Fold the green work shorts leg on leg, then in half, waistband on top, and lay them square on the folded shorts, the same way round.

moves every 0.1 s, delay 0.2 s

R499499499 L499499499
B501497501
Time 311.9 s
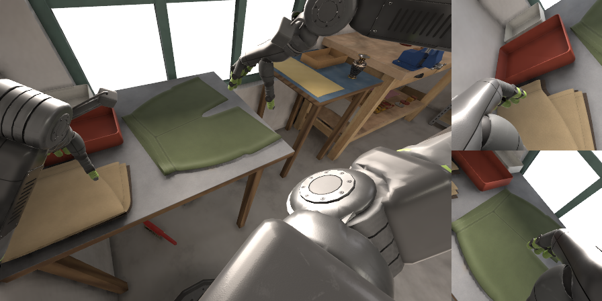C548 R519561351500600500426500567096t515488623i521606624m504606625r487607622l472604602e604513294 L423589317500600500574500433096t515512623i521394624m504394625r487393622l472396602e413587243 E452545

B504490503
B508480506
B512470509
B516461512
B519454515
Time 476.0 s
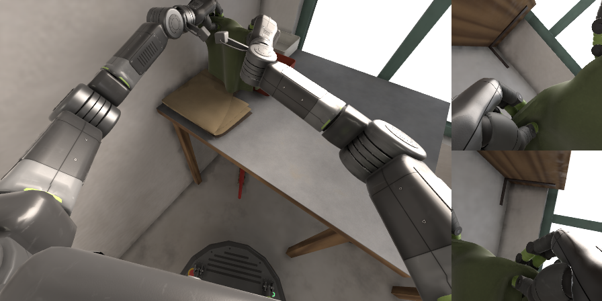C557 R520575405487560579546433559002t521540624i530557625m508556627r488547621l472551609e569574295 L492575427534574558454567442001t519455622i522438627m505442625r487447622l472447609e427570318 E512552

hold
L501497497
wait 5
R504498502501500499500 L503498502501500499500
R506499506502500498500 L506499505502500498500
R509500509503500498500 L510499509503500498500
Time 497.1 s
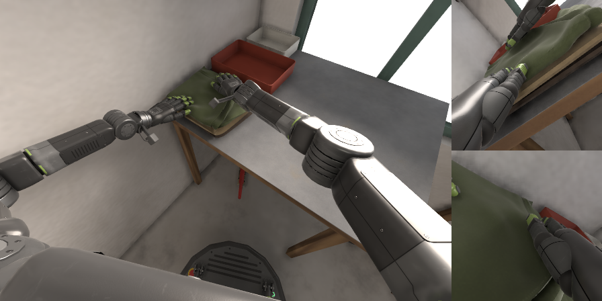C557 R499633398489594532470466589029t555604574i527643597m504653602r482645597l460623585e550577295 L452637372524592530443539428029t555396575i527357597m504347602r483355597l460378585e382582280 E512552

R501506499
Ri500500501
Li500501501l500501501
hold
Rm500499501 Lr500500501
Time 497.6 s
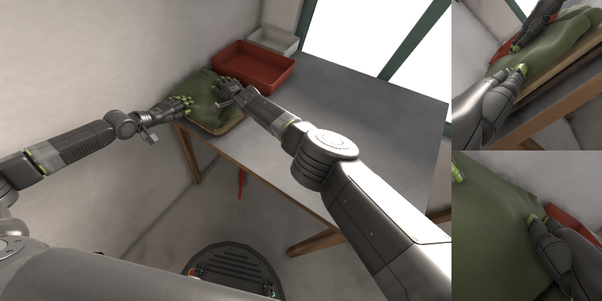C557 R499637399489594533470465589030t555604574i527644595m505654601r482645597l460623585e545578295 L452637372524592530443539428029t555396575i527357597m504347602r483355597l460378586e382582280 E512552

Ri500498503m500499502 Lm500501501
Ll500500501
Ri500497503 Li500501501
hold
Rm499499502 Lr500501500
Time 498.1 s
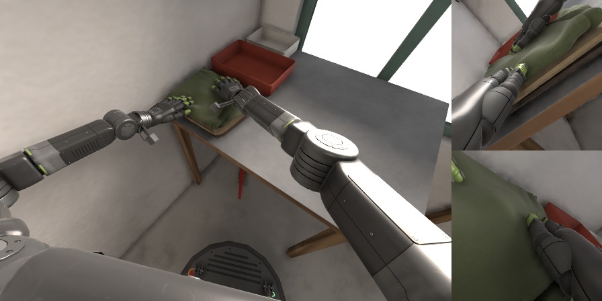C557 R499637399488594533470465589031t555604574i527645596m505654601r482645597l460623585e545578295 L452637372524592531443539428029t555396575i527357597m504347602r482355598l460377585e382582280 E512552

hold
R501499498 L501499499r500500499l500501500
R501495498m500499501 L501496499r500501500l500501500
R502490497m500500499 L501493499r500501499l500501499
R501485497m500500499 L501489498i499501500r499500499l500501500
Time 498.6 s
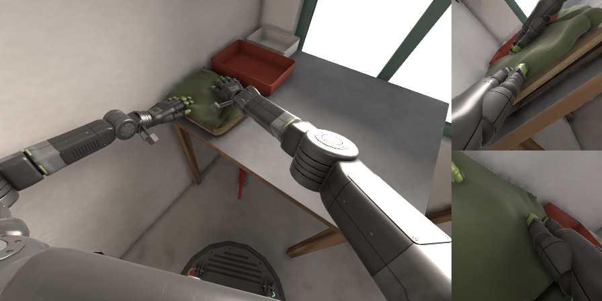C557 R499637399488594533470465589030t555604574i527644596m504654602r482645597l460623585e546578295 L452637372524592531443539428029t555396575i527357597m504347602r483356599l460378587e382581280 E512552

R501483496i500498502m500500499e516492504 L501486498i500500499m500499500r499500498l499498495
R501480495i500501500 L500484498i500499499m500499499r499496492l499497494
R502479494i500501499 L500483498r500496494l499497496
R502477491 L500483497r500497497l500499499
R505475485500501500500 L500482496l500501502
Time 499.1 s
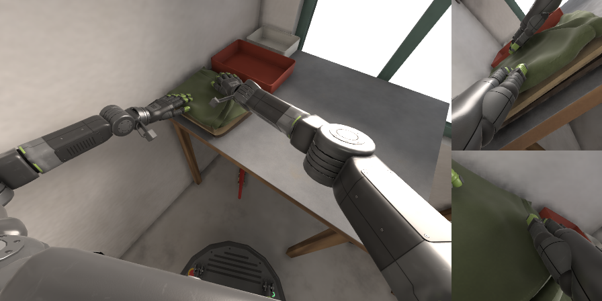C557 R499631398489594532470466589029t555604574i527642599m504653602r482645597l460623585e553575296 L452633371523593530442538427029t555396575i527357597m504347602r482358600l460378586e381579279 E512552

R513472474i500501499 L498481495500499500500l500501501
R519472463500502500500 L498481492
R525473454e559496489 L497481488500499500500
R527477449500502500500e556496485 L495482485
R528483449500503500500 L494483483500499500500
